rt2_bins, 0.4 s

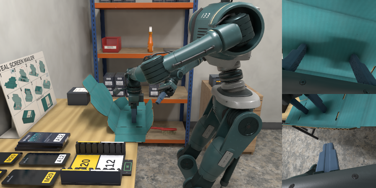R 290 -147 818, 52 63 -57, 50 -77 -39, 0. L 413 -1 795, -1 0 -100, -1 -100 0, 91. Base. Camera 364 1083 1252, 1 -95 -30, -100 -2 0

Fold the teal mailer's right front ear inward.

0 133 125 122 131 139 126 255 128 128 128 128 128 128 43 128 128 128
